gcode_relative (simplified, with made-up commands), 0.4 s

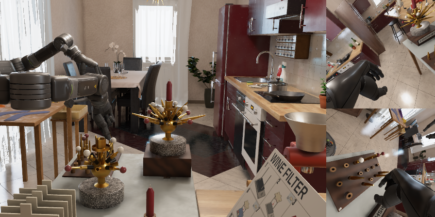R 520 -58 1034, 36 -13 -93, -10 98 -18, 12, tips 15 28 125, 15 66 126, 6 43 74, -10 40 66, -22 39 59. L 490 334 1183, 9 -2 -100, -98 18 -9, 26, tips 15 -26 125, 21 -67 125, 4 -67 125, -12 -67 122, -28 -70 109. Base. Camera 397 -1275 1391, 26 94 -20, 96 -26 2

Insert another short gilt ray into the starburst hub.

T1 G91 G1 X-4.7 Y8.9 Z-43.0 A8.1 B0.7 C-0.1 S11.3
T2 G91 G1 X0.0 Y0.0 Z0.0 A0.0 B0.0 C0.0 S25.5
